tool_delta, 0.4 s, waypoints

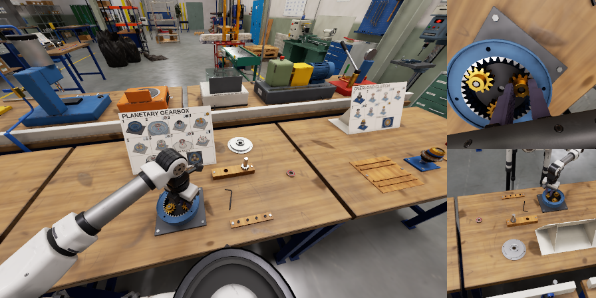R -140 526 271, 0 100 0, 88 -1 -47, 21. Base. Camera 605, 0 68 73, 100 0 0

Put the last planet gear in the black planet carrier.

R500500501500500500515 B500500500
